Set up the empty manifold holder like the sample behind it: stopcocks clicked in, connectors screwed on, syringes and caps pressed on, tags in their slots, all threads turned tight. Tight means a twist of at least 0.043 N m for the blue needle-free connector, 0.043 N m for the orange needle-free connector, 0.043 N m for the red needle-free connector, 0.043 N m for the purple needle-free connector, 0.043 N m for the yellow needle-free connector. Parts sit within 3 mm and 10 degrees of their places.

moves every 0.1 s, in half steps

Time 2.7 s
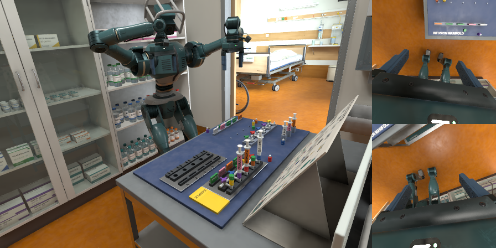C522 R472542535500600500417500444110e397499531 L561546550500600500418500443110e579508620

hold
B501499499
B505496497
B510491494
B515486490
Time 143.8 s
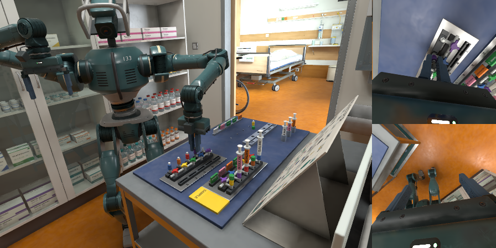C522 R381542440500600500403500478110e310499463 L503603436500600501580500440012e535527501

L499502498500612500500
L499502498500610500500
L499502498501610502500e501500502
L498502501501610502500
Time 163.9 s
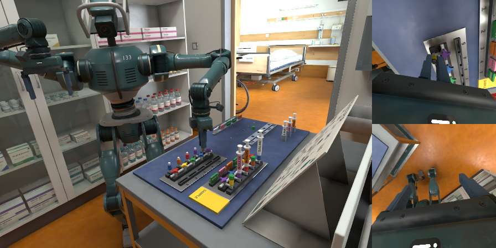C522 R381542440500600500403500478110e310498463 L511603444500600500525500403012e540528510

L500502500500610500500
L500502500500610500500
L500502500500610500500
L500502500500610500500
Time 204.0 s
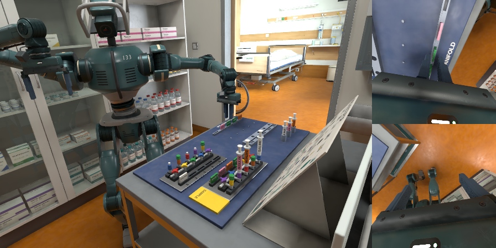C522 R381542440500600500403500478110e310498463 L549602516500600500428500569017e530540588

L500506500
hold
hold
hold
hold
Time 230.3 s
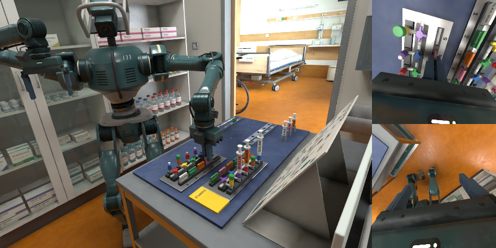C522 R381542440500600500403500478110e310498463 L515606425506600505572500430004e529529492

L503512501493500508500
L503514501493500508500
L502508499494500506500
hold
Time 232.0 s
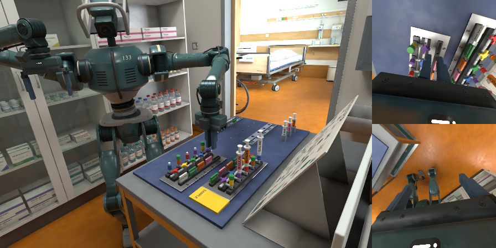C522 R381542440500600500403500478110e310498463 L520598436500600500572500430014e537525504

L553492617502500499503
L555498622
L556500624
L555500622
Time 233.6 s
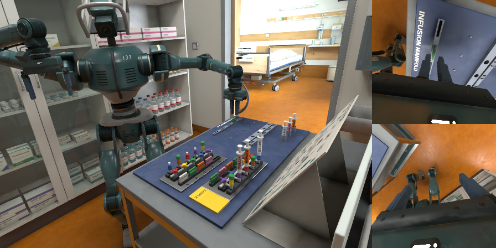C522 R381542440500600500403500478110e310498463 L559601526500600500573500431017e527539592

L503514505
hold
L499502498
hold
hold
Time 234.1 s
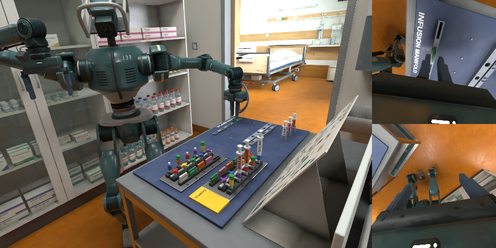C522 R381542440500600500403500478110e310498463 L559603526500600500573500432017e526539593

hold
L500510500
L500520500
L500528500
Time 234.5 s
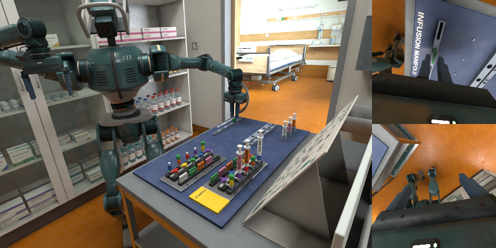C522 R381542440500600500403500478110e310498463 L559605526500600500573500432017e527539592

L500528500
L501522502
L501516502
L500508500
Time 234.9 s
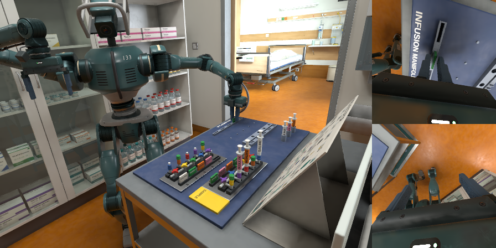C522 R381542440500600500403500478110e310498463 L559609526500600501573500431017e527539592

hold
hold
L500500500500500500483
hold
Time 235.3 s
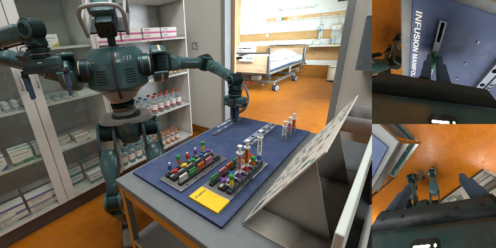C522 R381542440500600500403500478110e310498463 L559610526500600500573500431007e527539592

hold
hold
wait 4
L498494501
L498486501
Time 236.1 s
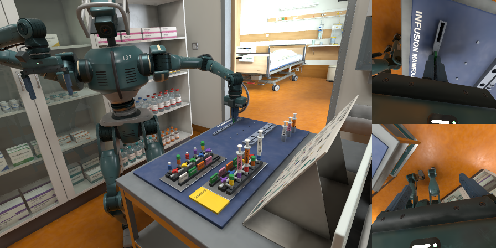C522 R381542440500600500403500478110e310498463 L559609526500600500573500431004e527539592

L499472498500496500500e496504505
L498458492500490500500e501504497
L489452470500474500500e512502485
L477452444500454500500e526498468
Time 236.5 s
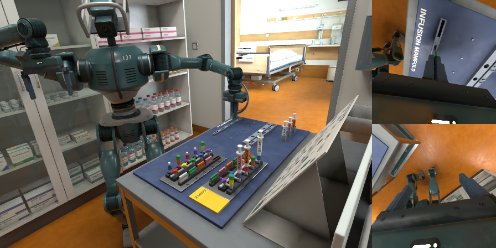C522 R381542440500600500403500478110e310498463 L558602524500600500579500439004e528540591

L469464419500434500500e540496447
L460478403500420500500e549488431
L460488399500408500500e550486419
L460494403500404500500
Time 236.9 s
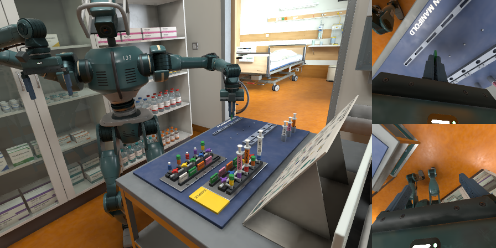C522 R381542440500600500403500478110e310498463 L550596505500600501599500489004e537538578

L465496408499402498500
L465500412500404500500
L466500414498404501500
L467500416497402499500
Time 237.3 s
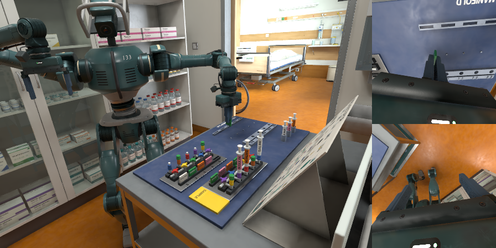C522 R381542440500600500403500478110e310498463 L544596487500600501587500549004e545532559

L465500417499404498500
L467500416500404500500
L466500414500404500500e501476407
L465500412498404501500e495474405
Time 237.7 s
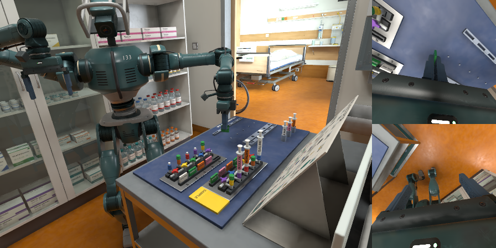C522 R381542440500600500403500478110e310498463 L536596467500600501526499596004e547528540

L463500409499404498500
L463502409499408498500
L463506409500416500500
L464508415498426501500
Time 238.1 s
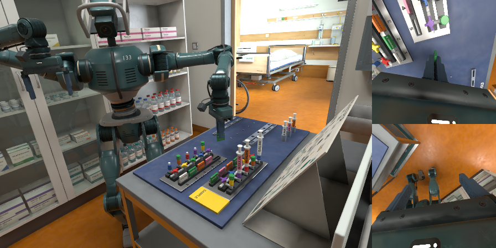C522 R381542440500600500403500478110e310498463 L529596450500600501468499595004e543524518

L470514426498442501500
L475518439499456498500
L484524457499468498500
L490526473500478500500
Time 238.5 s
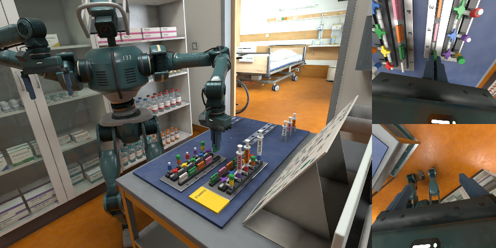C522 R381542440500600500403500478110e310498463 L523601434500600501432500573004e537525505

L496520488
L498512496
hold
L501502502
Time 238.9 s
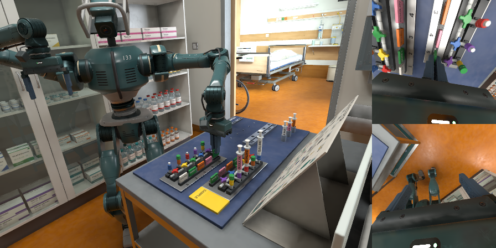C522 R381542440500600500403500478110e310498463 L522604433500600501429499570004e536527503

hold
hold
hold
L498504501494498506500
L498506501489498510500
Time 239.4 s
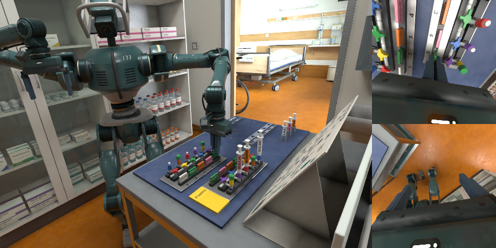C522 R381542440500600500403500478110e310498463 L522604433499600499428500570004e537527504

L498510501491500509500
L500510500
L504506500498500501500
L506504499
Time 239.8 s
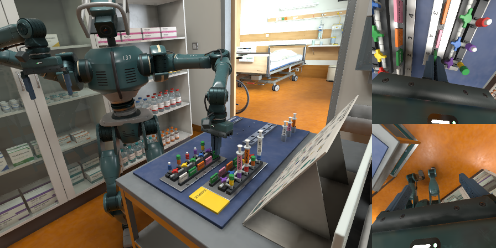C522 R381542440500600500403500478110e310498463 L523606433495600495428500570004e538528506

L504508500501500497500
L500510500504500495500
L497512499507500492500
L497514499509500491500
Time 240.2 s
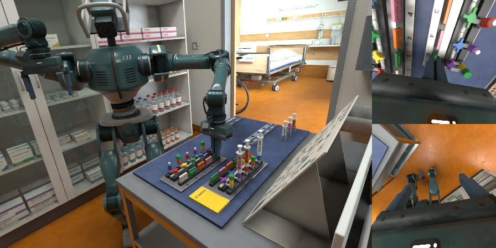C522 R381542440500600500403500478110e310498463 L523607433498600498428500570004e537529504

L497510499
hold
hold
hold
L500502500500500500510
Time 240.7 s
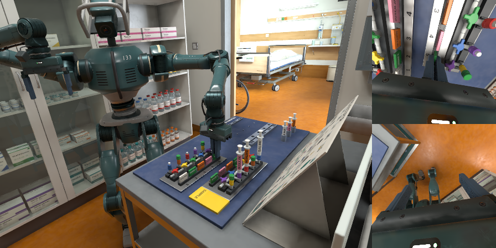C522 R381542440500600500403500478110e310498463 L523608433500600500428500570004e536529502

hold
hold
hold
hold
L499494498
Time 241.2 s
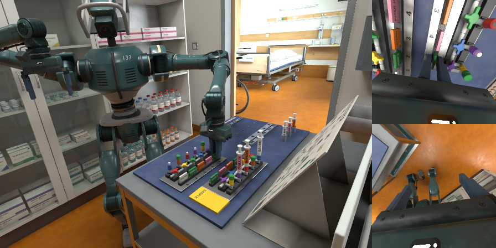C522 R381542440500600500403500478110e310498463 L523609433500600500428500570014e536529502

L499486498
L500468500e501482502
L505450504e505476509
L519430510500502500500e510468524
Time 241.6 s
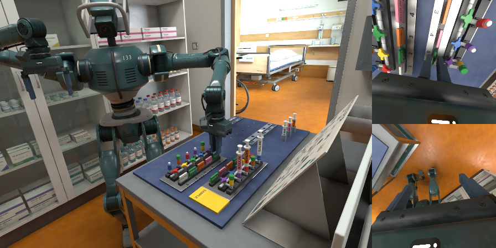C522 R381542440500600500403500478110e310498463 L523602433500600500428500569014e537526503

L539418518
L570422531
L594438541502502499510
L609458549
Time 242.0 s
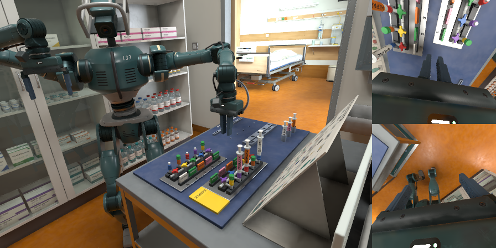C522 R381542440500600500403500478110e310498463 L536587439500600500429500571018e541521513

L615472550
L618486553500502500500
L620494552
L620498552502502499500
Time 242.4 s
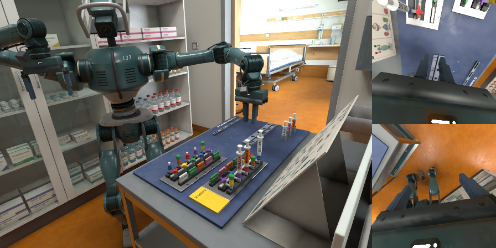C522 R381542440500600500403500478110e310498463 L561583450500600500430500571024e544522523

L619500550502502499500
L617504551e500500500
L612508549500502500500
L599510543
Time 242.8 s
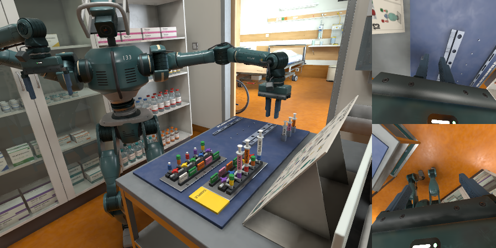C522 R381542440500600500403500478110e310498463 L586583462500600501431499572024e544523523

L585514537
L563518525
L541520514499502498500
L521516505
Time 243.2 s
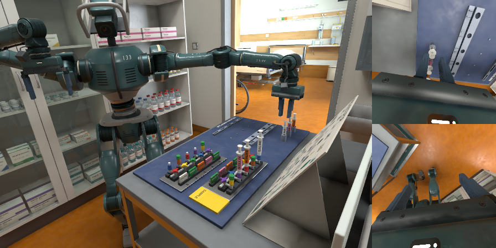C522 R381542440500600500403500478110e310498463 L600587468500600501431499573024e542527515

L507512501
hold
hold
hold
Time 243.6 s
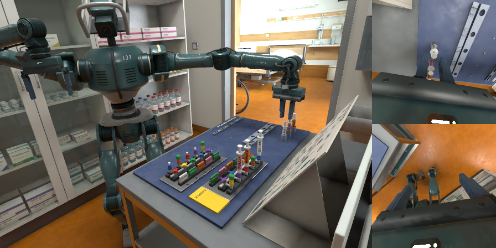C522 R381542440500600500403500478110e310498463 L601588468500600501432500573024e542528514

hold
L500514500
L499528498
L499536498
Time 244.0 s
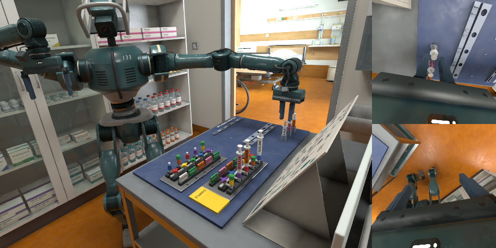C522 R381542440500600500403500478110e310498463 L601591468501600501432500573024e542529513

L497536499
L500526500
L500514500
L500506500
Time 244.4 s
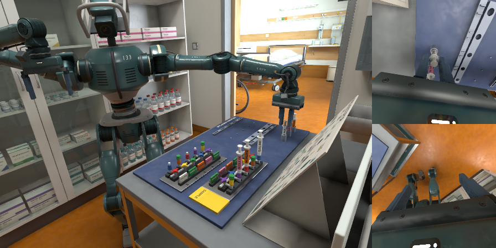C522 R381542440500600500403500478110e310498463 L601596468500600501432500573024e541532513

hold
hold
L500500500500500500495
hold
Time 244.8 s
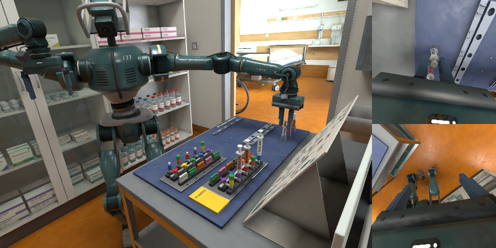C522 R381542440500600500403500478110e310498463 L601597468500600501432500573022e541532513

hold
L500500500500500500495
L500500500
L500500500500500500496
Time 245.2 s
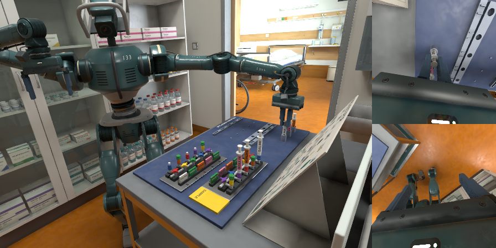C522 R381542440500600500403500478110e310498463 L601597468501600501432500573014e541532513

hold
L500500500500500500496
L500500500500500500505
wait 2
L500496500
L500488500
L500472500
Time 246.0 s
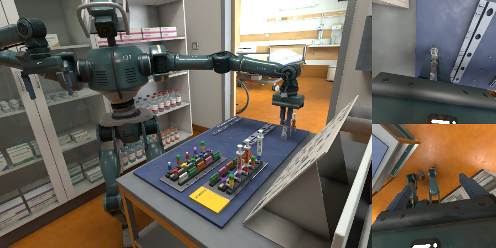C522 R381542440500600500403500478110e310498463 L601595468501600501432500573014e541531513

L500460500
L495448498
L486442494
L457444482
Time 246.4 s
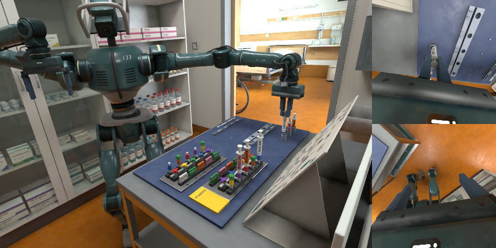C522 R381542440500600500403500478110e310498463 L599584467501600501432500573014e542526516

L427448468
L403460458502500499500
L391470451
L384480448e499486507
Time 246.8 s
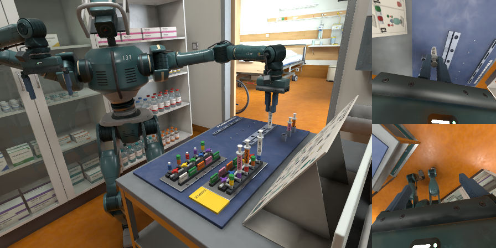C522 R381542440500600500403500478110e310498463 L581576459502600501432500573014e544521524

L383488446e495484491
L383492446499502503500e493486479
L383494446e490488473
L382496447e488488464
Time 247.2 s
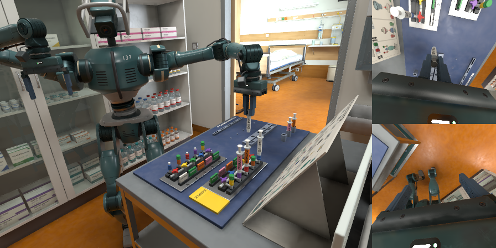C522 R381542440500600500403500478110e310498463 L553574446501600501432500574014e543518521

L382500447
L383500446500502500500
L384500448
L384500448
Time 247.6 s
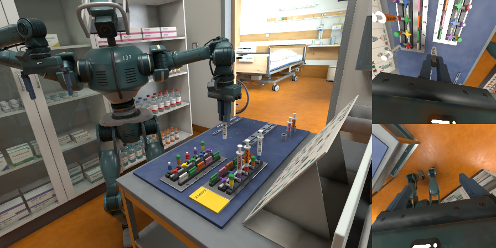C522 R381542440500600500403500478110e310498463 L528574434501600501433500574014e539516510

L384502448
L383504446499502503500e455486431
L383504446
L389504448
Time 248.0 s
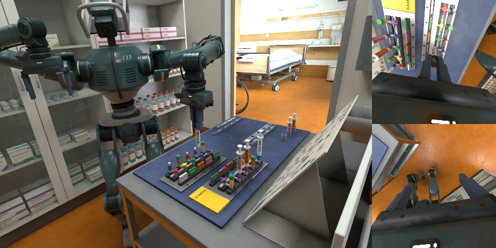C522 R381542440500600500403500478110e310498463 L506575424500600501433499575014e529514495

L392506450
L405510457
L418512464
L440514473
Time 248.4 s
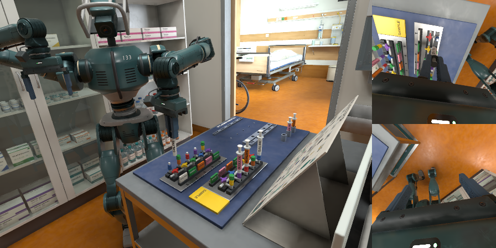C522 R381542440500600500403500478110e310498463 L484577414500600501433499575014e517514482

L461516482
L482514491
L494510497
hold
